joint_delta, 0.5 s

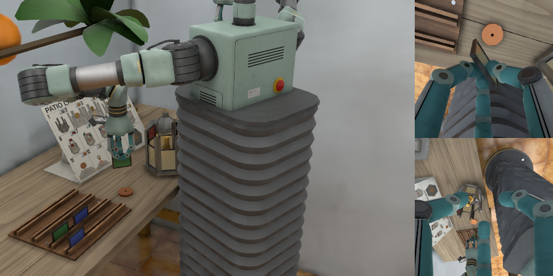R joints 119 52 -79 122 -108 137 44, 343 -237 508, 0 0 -100, -95 32 0, 44, tips 0 -30 147, 26 15 147, -26 15 146. L joints 80 61 -109 139 -142 90 34, 307 260 159, 0 0 -100, 93 -37 0, 1, tips 0 11 146, 6 -5 145, -5 -5 146. Torso joints 498. Base. Camera -863 939 854, 67 -61 -43, -67 -74 1

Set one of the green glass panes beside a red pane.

R500501501501501500501501t500500499i500500500m500500500 L641271516410653507086516t500478486i477514482m521516482 B500500500
